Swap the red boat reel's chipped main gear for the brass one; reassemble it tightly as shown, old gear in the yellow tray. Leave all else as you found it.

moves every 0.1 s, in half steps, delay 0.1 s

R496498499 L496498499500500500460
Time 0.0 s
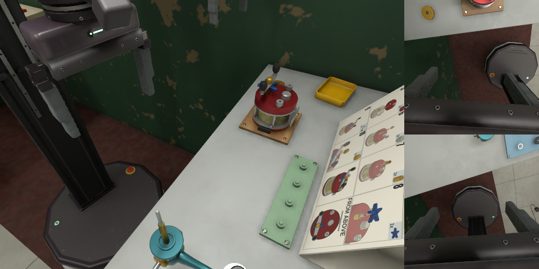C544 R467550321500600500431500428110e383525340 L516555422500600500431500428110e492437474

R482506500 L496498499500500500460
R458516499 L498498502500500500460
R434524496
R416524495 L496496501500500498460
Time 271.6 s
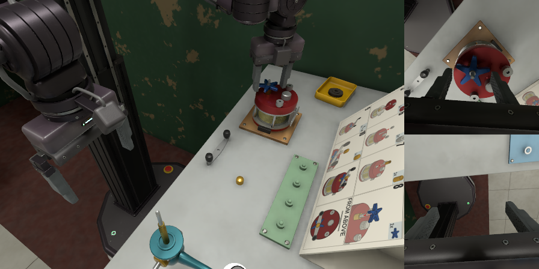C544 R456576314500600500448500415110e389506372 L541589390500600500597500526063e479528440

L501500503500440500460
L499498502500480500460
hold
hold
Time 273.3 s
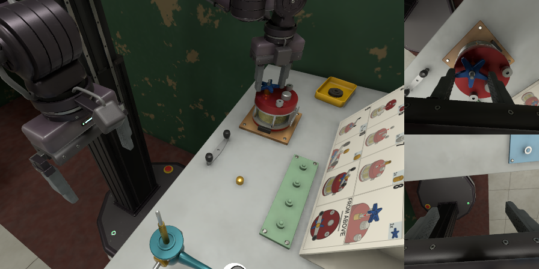C544 R456576315500600500448500415110e389506372 L541589390500600500600500506053e476527443

L492500504500612500500
L492500504500612500500
L494500506500612500500
L494500506500612500500
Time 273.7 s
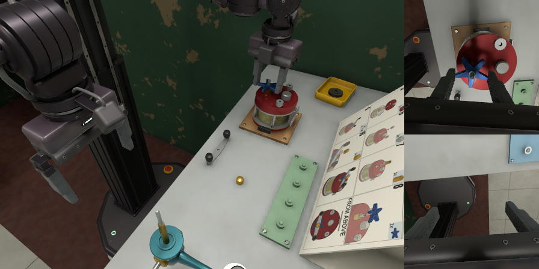C544 R456576314500600500448500415110e389506372 L539589390500600500568500427053e472526446

L495500507501610498500
L497500508501612498500
L497500508500612500500
L499500508500610500500
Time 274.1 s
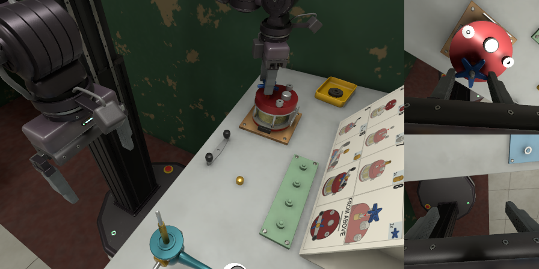C544 R456576314500600500448500415110e389506372 L539589392500600500478500403053e468525448

L502500507500610500500
L502500507500612500500
L502500505501612498500
L505500504500612500500
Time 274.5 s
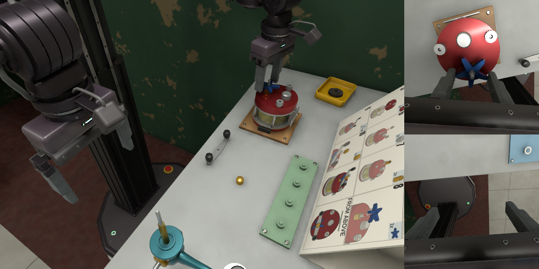C544 R456576314500600500448500415110e389506372 L540589393500600500411500454053e468525446

L505500504500612500500
L506500502501612498500
L504500499501610498500
L504500499501610498500
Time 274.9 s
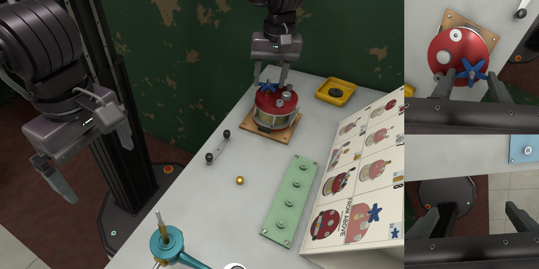C544 R456576314500600500448500415110e389506372 L541590393500600499407500538053e471526443

L503500497501612498500
L503500497501612498500
L501500496501604498500
L501500498501566498500
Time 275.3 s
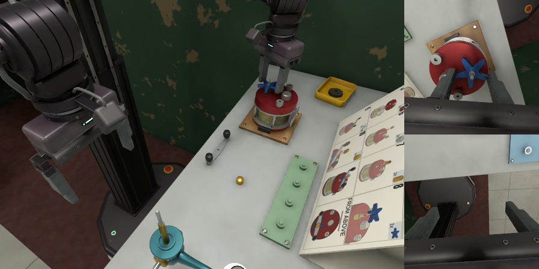C544 R456576314500600500448500415110e389506372 L542590392500600500458500591053e476527440

hold
hold
hold
hold
hold
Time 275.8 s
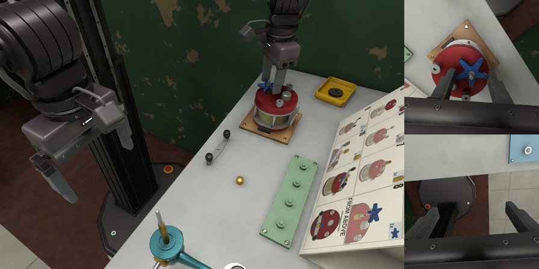C544 R456576314500600500448500415110e389506372 L542590392500600500475500597052e478528440

L498500499500502500511
hold
hold
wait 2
L499498502
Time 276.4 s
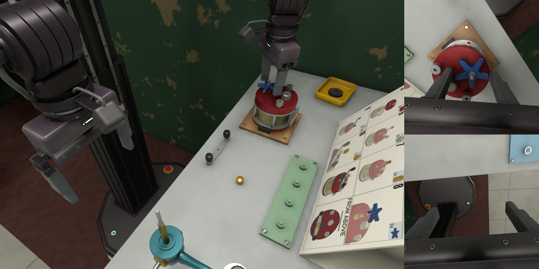C544 R456576314500600500448500415110e389506372 L542590392500600500476500597063e478528440

hold
hold
hold
L498486499
L498474499
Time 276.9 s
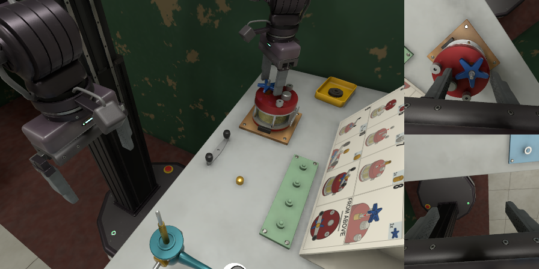C544 R456576314500600500448500415110e389506372 L542590392500600500476500597063e478528440

L498466499e463496455
L494464498500500500473e463494459
L474474482500490500500
L455492465500480500500
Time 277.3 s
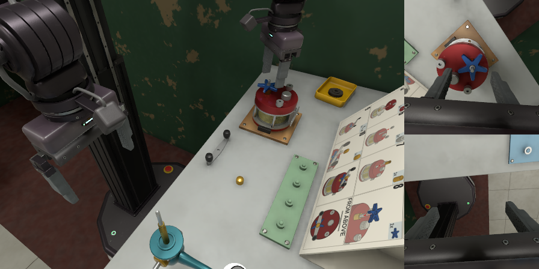C544 R456576314500600500448500415110e389506372 L542583391500600500476500597063e471527431

L441510450500470500500
L430526439500464500500
L424538439500462500500
L424542439498462499500
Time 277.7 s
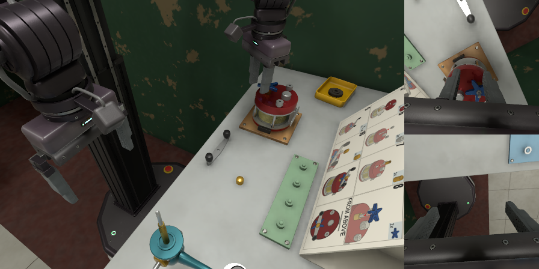C544 R456576314500600500448500415110e389506372 L527586379500600500452500588036e475527444

L428548441497462501500
L431554442499460502500
L440560449500460500500
L453560460498462499500
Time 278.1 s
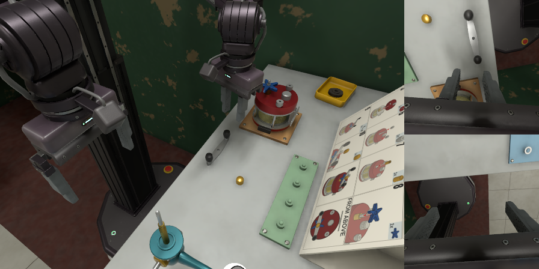C544 R456576314500600500448500415110e389506372 L512597365500600501428499570036e489528447

L470552477498468499500
L485538488498476499500
L495518496498488499500
L500504500497496501500
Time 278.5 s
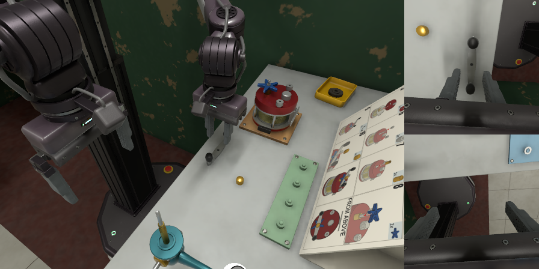C544 R456576314500600500448500415110e389506372 L506607361501600501415500553036e493528445

hold
hold
L498522499
L497542501
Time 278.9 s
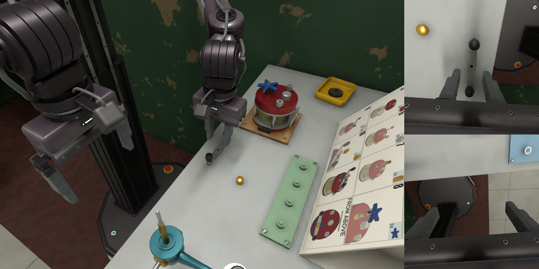C544 R456576314500600500448500415110e389506372 L506608361500600500414500552036e493528445

L499538502
L499528502
L500518500
L497510501
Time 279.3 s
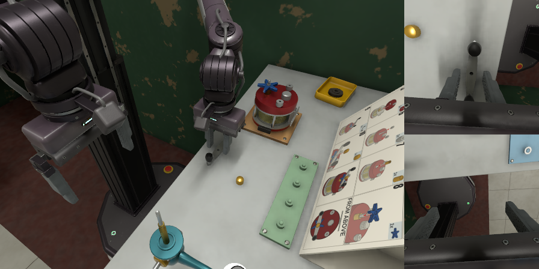C544 R456576314500600500448500415110e389506372 L506616361500600500415500552036e496528443

hold
hold
L500500500500500500464
hold
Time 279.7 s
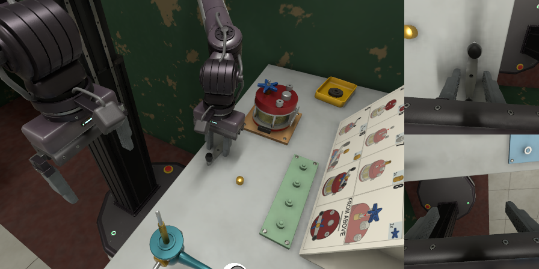C544 R456576314500600500448500415110e389506372 L506617361500600500415500552036e496528443

L499498502
hold
hold
hold
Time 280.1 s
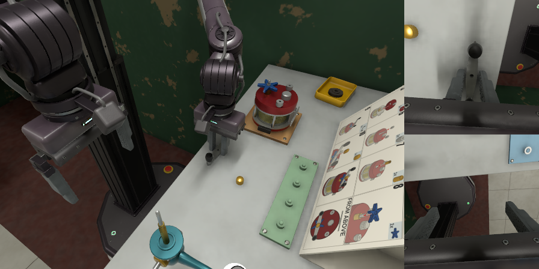C544 R456576314500600500448500415110e389506372 L506617361500600500415500552018e496528443

hold
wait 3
L497482501
L499462502
L501448503
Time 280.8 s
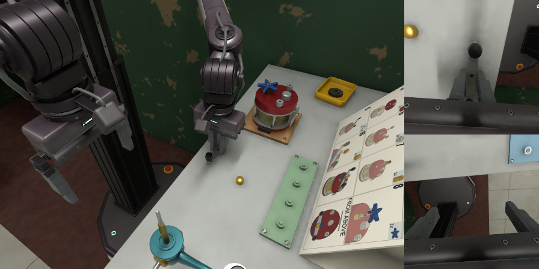C544 R456576314500600500448500415110e389506372 L506615361500600500415500552017e495528444

L506438506
L514426515
L527418526
L540422537
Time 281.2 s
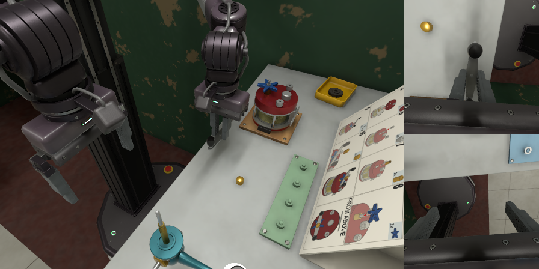C544 R456576314500600500448500415110e389506372 L508602362500600499415500552017e490528447

L549432547
L557446554
L564456559
L568468560
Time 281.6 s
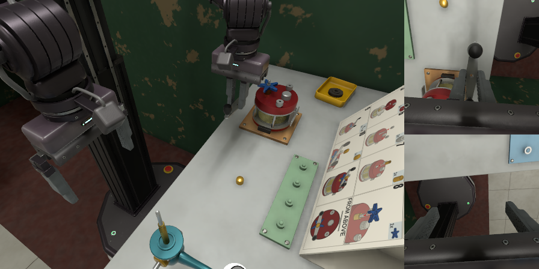C544 R456576314500600500448500415110e389506372 L519587372500600499415500552017e476526448

L569476563
L564484559
L556490552
L542498538
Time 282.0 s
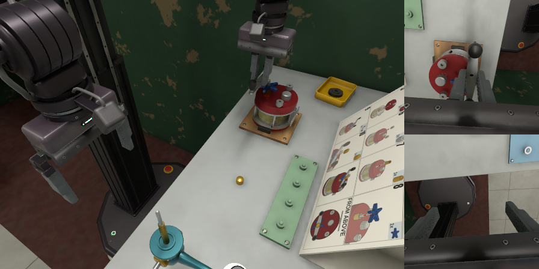C544 R456576314500600500448500415110e389506372 L534581385500600499415500552017e467526440

L524502523
L511502510
L503500503
hold
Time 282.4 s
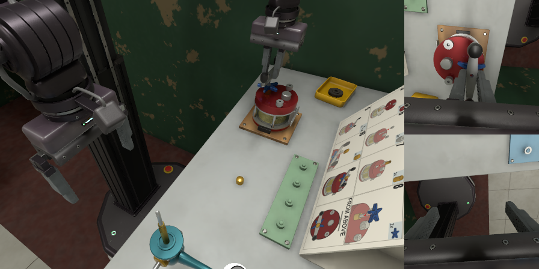C544 R456576314500600500448500415110e389506372 L540581391500600500415500552017e468526436

hold
L497506501
L497514501
L497514501
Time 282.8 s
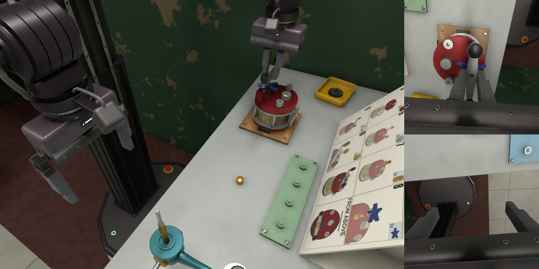C544 R456576314500600500448500415110e389506372 L540583391500600500415500552017e468526438

L500510500
L500506500
L498504499
hold
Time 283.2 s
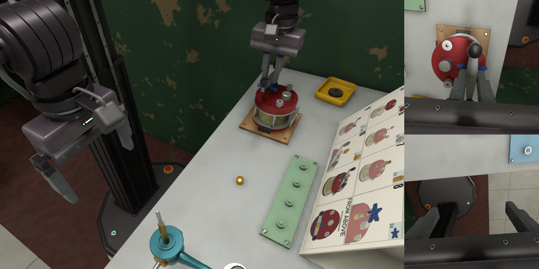C544 R456576314500600500448500415110e389506372 L541585391500600500415500552017e470526439

hold
hold
L497506501
L497512501
L499510502
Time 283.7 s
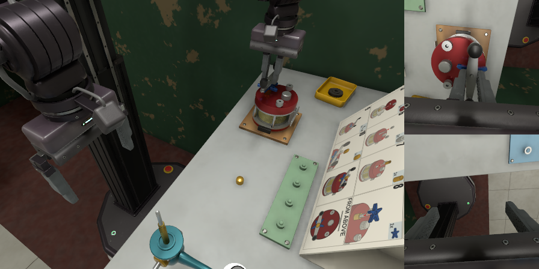C544 R456576314500600500448500415110e389506372 L540586391500600500414500552017e470527441

L499504502500500500515
hold
hold
hold
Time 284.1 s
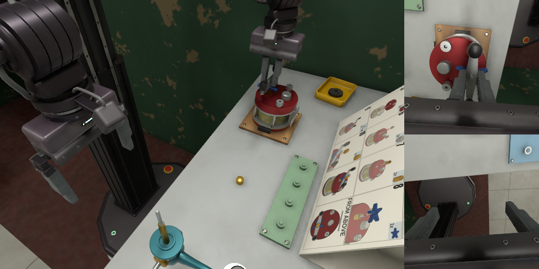C544 R456576314500600500448500415110e389506372 L541587391500600500415500552017e471527441

hold
L498500499
hold
hold
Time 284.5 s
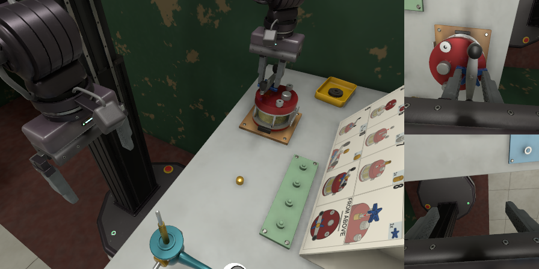C544 R456576314500600500448500415110e389506372 L540587391500600500415500552032e471527441

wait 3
Le495496513
L499494502
L497484501
L497472501
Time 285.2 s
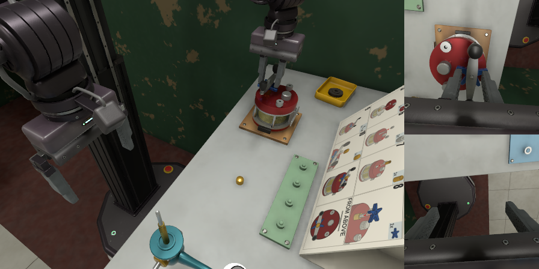C544 R456576315500600500448500415110e389506372 L541586391500600500414500552032e469526442

L497464501
L494462494501496498500
L488468474501482498500
L479476452500466500500
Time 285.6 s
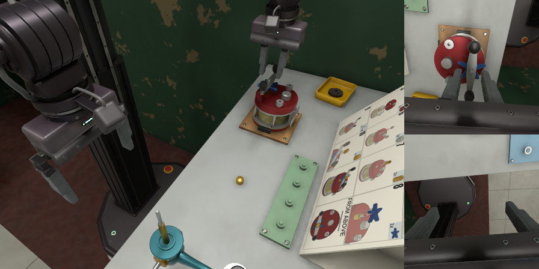C544 R456576314500600500448500415110e389506372 L540580390500600500414500551032e467526439

L470490430500454500500
L464504417500448500500
L462514415500444500500
L463520413499444502500
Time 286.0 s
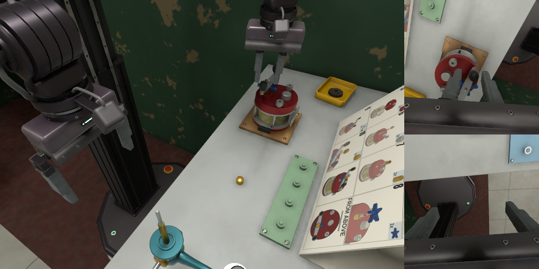C544 R456576314500600500448500415110e389506372 L534577376501600500402501520032e473527441

L462526415497444501500
L464530417498444499500
L464538422498444499500
L466546422498444499500
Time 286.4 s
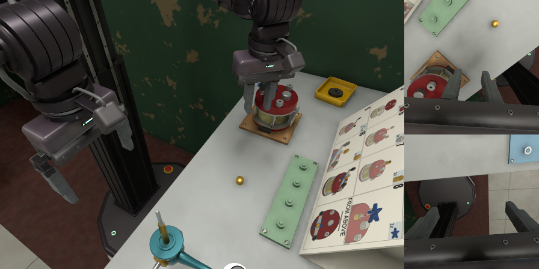C544 R456576314500600500448500415110e389506372 L526583357500600501403500477032e485529436

L468552429498444499500
L473560438497444501500
L479566452497444501500
L483562469498448499500
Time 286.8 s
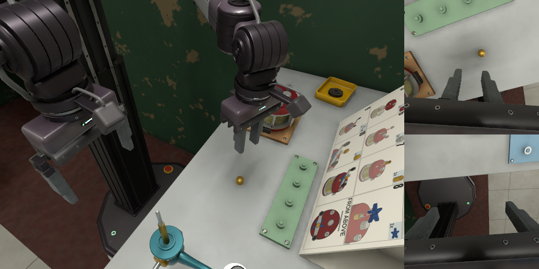C544 R456576314500600500448500415110e389506372 L519597339500600501425500433032e490528422

L490548486498456499500
L496530494498470499500
L498514499498486499500
hold
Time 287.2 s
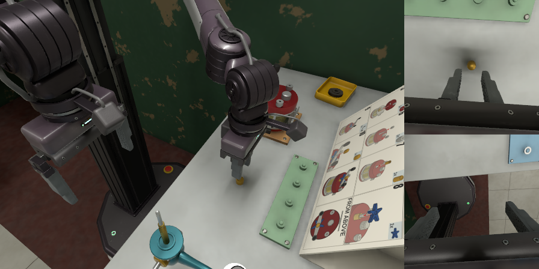C544 R456576314500600500448500415110e389506372 L517606336500600501447501415032e489527418

hold
hold
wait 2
L501498504
hold
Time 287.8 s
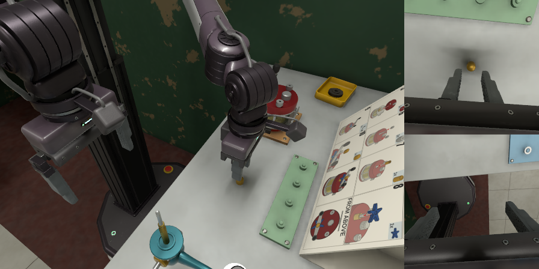C544 R456576314500600500448500415110e389506372 L517607336501600500448500415032e489527418

hold
hold
L500516500
L500532500
L499536502
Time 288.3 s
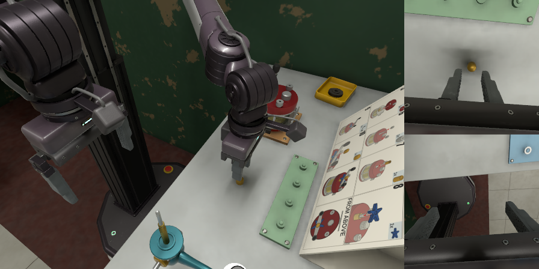C544 R456576314500600500448500415110e389506372 L518609336501600500448500415032e489527418

L499530502e510500491
L499522502e514500496
L501516503e510500497
Le503500497
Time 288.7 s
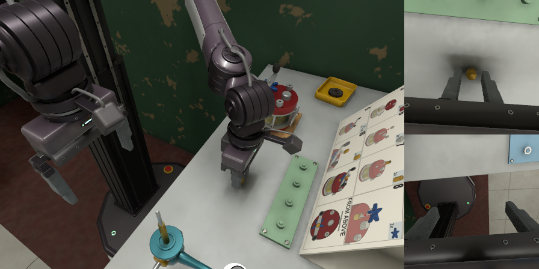C544 R456576314500600500448500415110e389506372 L518616336501600500448501415032e491527416

hold
hold
L499500502499500502468
L499500502
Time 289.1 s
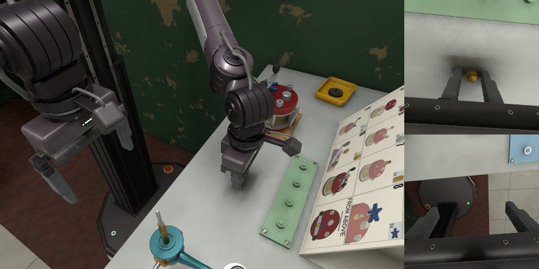C544 R456576314500600500448500415110e389506373 L518617336500600500448500415032e491527415

L499500502500500500500
hold
L499498502
hold
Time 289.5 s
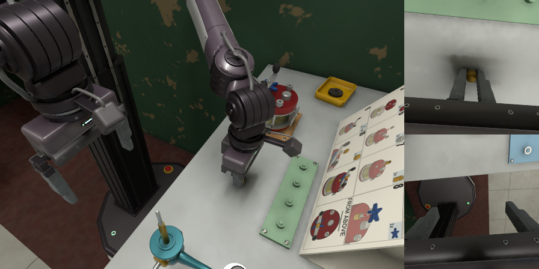C544 R456576314500600500448500415110e389506373 L518617336500600500448500415016e491527415

hold
hold
L499482502500478500500
L499462502500454500500
L500444506500436500500e489504519
